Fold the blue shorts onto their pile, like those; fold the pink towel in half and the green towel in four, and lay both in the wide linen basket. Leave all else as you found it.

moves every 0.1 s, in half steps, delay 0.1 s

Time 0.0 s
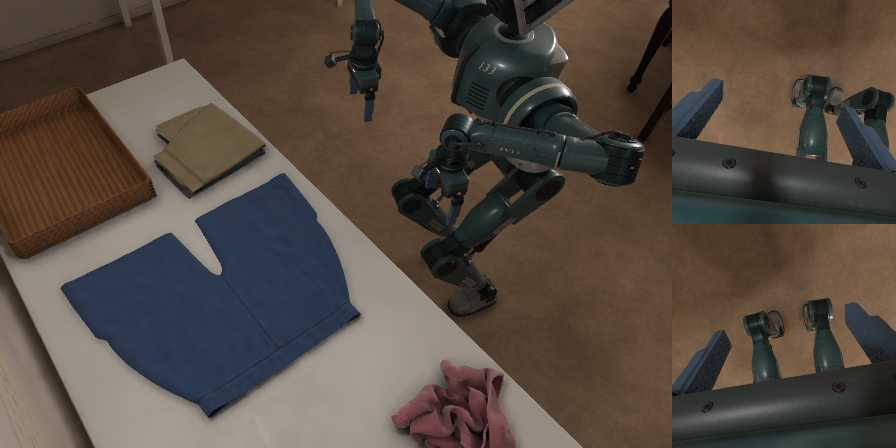C550 R521734548501600500472500596110e525677623 L566739465500600500472500596110e636678439

hold
R498490500500498502500 L503490496498496500500
R496474499498494502500 L508472487496490503500
R494460499497492504500 L511456480497484506500
R492452497497490506500 L513448476495480507500
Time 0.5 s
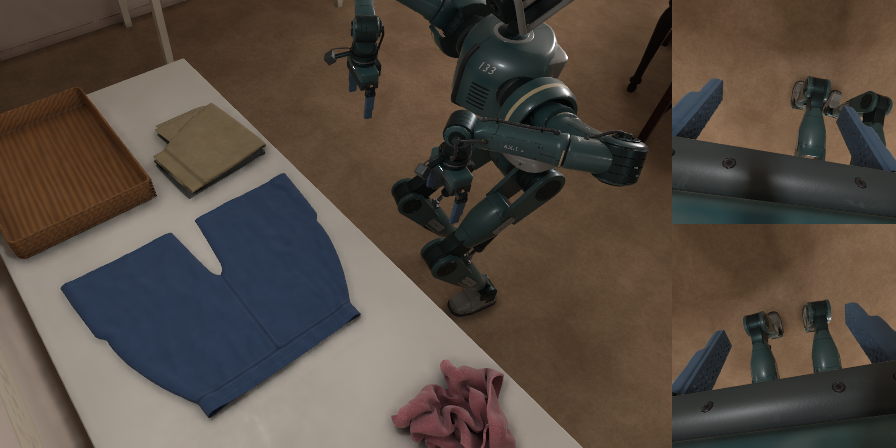C550 R521730548500600499469501595110e526677623 L567735463499600498467501594110e638678439

R488444498497488506500 L514442472493478507500
R488440498495488507500 L516434468493476507500
R488432498495486509500 L520428465493472507500
R485428496495486511500e516472500 L521424463491470507500
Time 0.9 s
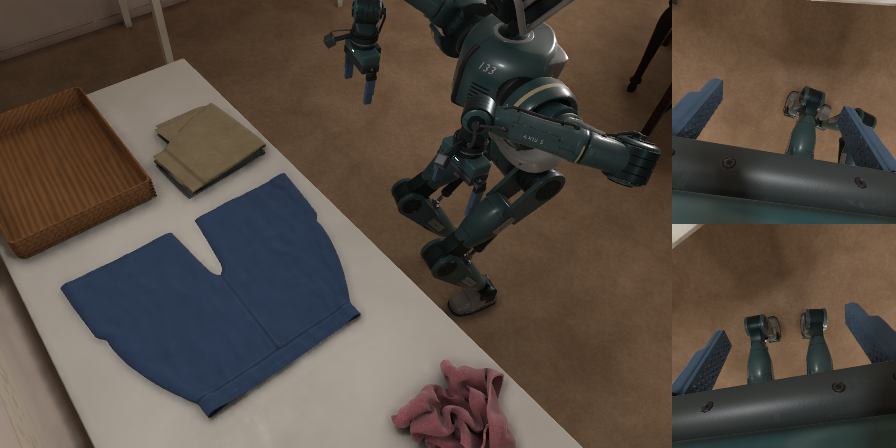C550 R518716547494600495460502591110e528672624 L571720456493599492449503586110e645678441

R485426496495486511500e518470498 L521420461489470510500
R485424496495484509500e518474498 L521416461489468510500e526470525
R485422496495484509500e518476496 L523414459491468509500e529452536
R484420498495484509500 L523414459491468509500e531440548
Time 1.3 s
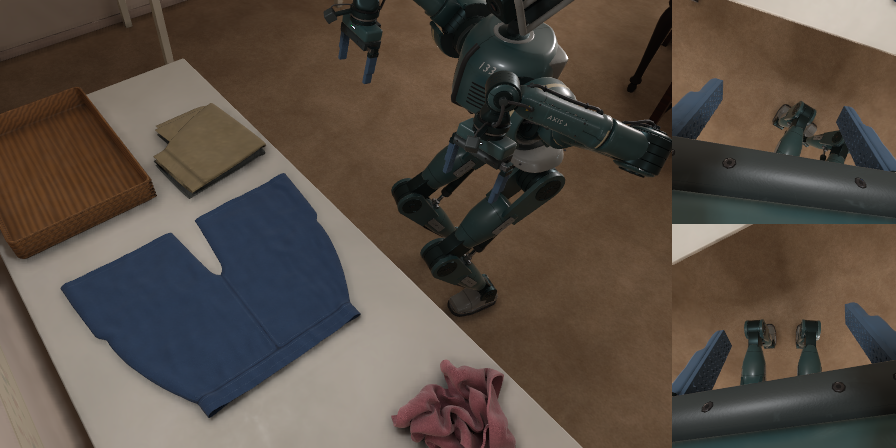C550 R514700546488599491449502586110e532666623 L575702448489598483430504571110e651672446

R485422496493484511500 L523416459489468510500e525444549
R485424496495484511500 L521418461489470510500e519444554
R485428496495486509500 L521422463491472507500e513452549
R488432498495486509500 L520426465491472507500
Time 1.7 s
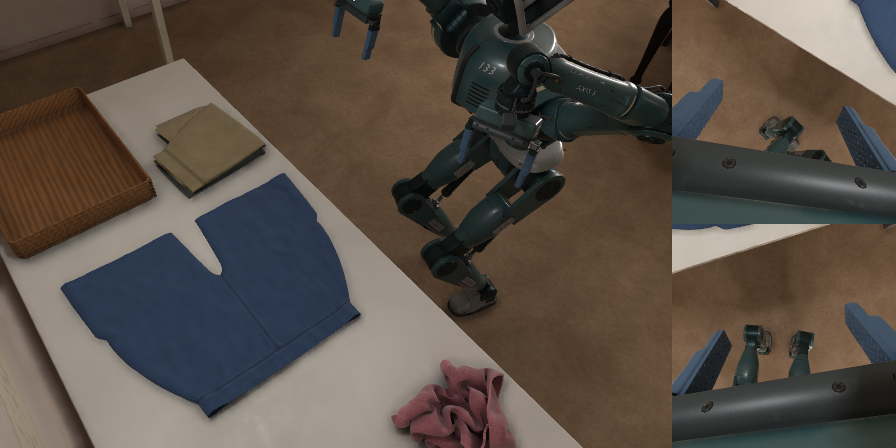C550 R511684546483597485440502580110e535661620 L580685439487596474416503554110e656661456

R488438498495486509500 L518434467491474507500
R489444495497488508500 L516440470493476507500
R490450497497490506500 L515446474493480507500
R492456497497492504500 L513452478495484505500
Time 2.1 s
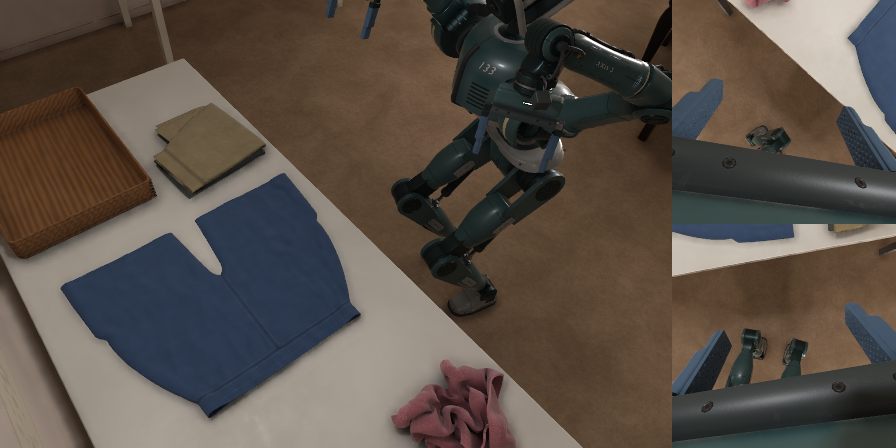C550 R509673545479596481433500574110e538659618 L583673433488594468408501539110e655657460

R494470499497494504500 L510468485496488503500e492494503
L503486494
hold
hold
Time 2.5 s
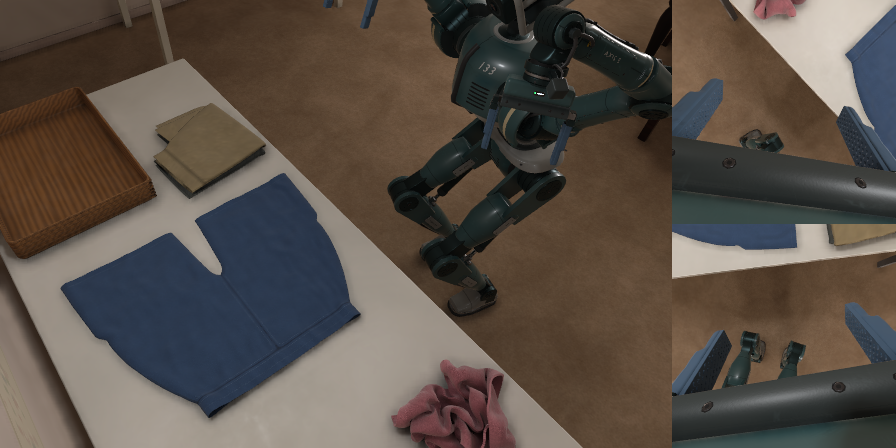C550 R508668545478595478430500572110e539657616 L585667431488593465406500533110e654655462

hold
B504500505
B513502517
B525504534
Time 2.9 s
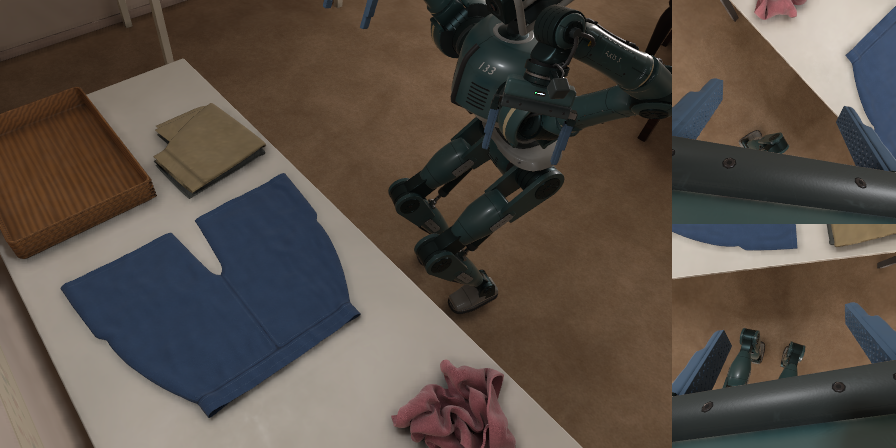C550 R507667542478595478429500571110e537657614 L586667430489593464405500531110e654655462

L497504496500500500500 B536506550
B544507561
B549508568
L498500498 B549509569
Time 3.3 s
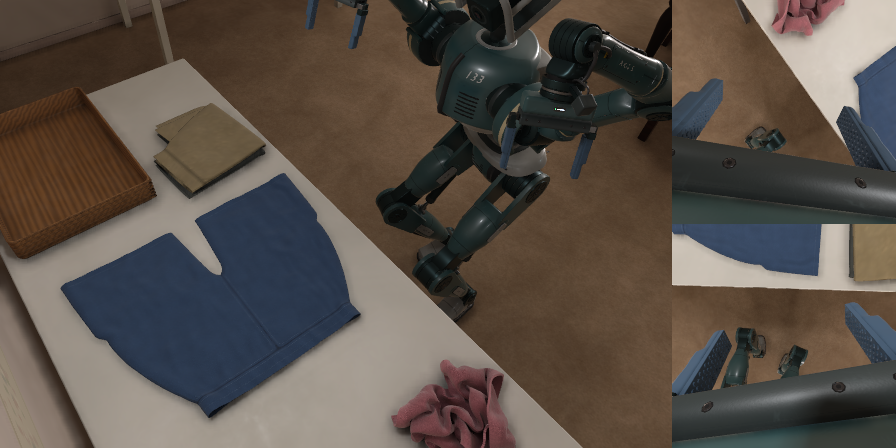C550 R498668519481595475420500560110e521657598 L592667419494593463402500517110e656655460

L500500498 B546508565
B540507556
B532505544
B520503528
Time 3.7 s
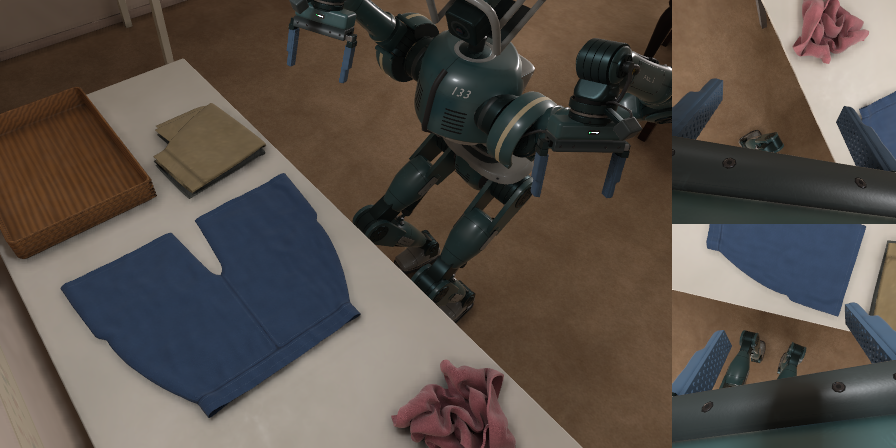C550 R492668485487595472410500543110e496657563 L604667405501593463400500498110e658655459

R500498502500500500500
hold
R503498504
hold
